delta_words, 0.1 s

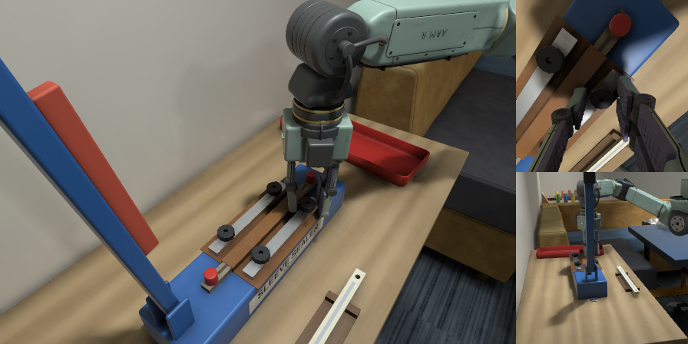R 72 369 382, 0 100 0, 100 0 2, 33. Base. Camera 461, -1 63 77, 100 2 0

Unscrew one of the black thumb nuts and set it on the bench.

R cw 28 B500500500
